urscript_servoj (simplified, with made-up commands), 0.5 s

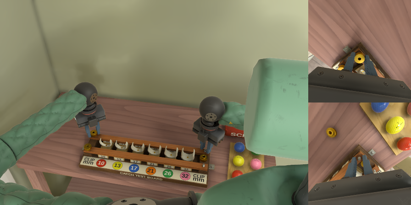R joints 51 30 -70 114 -121 100 122, 625 -16 67, -1 0 -100, -74 -68 0, 19. L joints 52 60 -63 101 70 -86 -121, 742 427 66, 0 0 -100, 38 -93 0, 28. Torso joints 811. Base. Camera -149 223 1022, 74 -4 -67, -6 -100 -1
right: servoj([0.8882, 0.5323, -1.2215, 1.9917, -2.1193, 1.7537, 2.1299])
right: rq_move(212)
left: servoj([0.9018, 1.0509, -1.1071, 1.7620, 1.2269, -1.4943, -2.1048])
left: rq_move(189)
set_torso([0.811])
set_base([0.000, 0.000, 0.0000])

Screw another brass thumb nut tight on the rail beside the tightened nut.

right: servoj([0.8044, 0.4986, -1.1217, 1.9891, -2.1780, 1.8328, 2.6938])
left: servoj([0.9314, 1.0567, -1.1495, 1.7640, 1.2397, -1.4799, -2.7100])
left: rq_move(210)
set_base([0.000, 0.000, 0.0003])
